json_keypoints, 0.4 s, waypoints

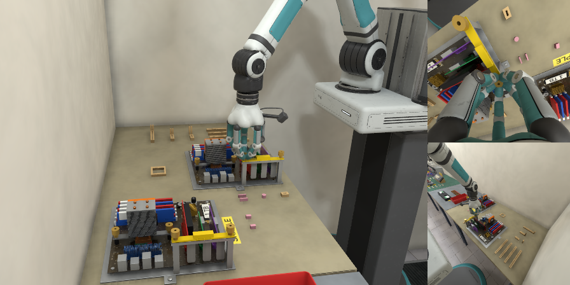R 492 183 905, 0 0 -100, 99 13 0, 10, tips 0 -13 146, 13 -5 146, 9 10 147, -8 11 146, -13 -3 146. Base. Camera 761 1122 1332, -17 -91 -38, -98 18 1
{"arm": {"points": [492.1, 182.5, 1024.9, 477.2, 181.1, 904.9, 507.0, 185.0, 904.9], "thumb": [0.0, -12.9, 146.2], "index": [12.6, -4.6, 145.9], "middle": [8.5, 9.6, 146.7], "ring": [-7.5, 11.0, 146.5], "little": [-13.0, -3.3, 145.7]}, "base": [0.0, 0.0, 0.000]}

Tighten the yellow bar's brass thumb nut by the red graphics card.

{"arm": {"points": [492.6, 182.7, 1025.9, 485.3, 189.6, 905.9, 500.2, 176.2, 905.9], "thumb": [0.0, 1.4, 137.3], "index": [-5.4, 6.3, 132.9], "middle": [-9.6, -4.9, 131.8], "ring": [2.6, -7.4, 133.4], "little": [8.0, -4.2, 133.7]}}
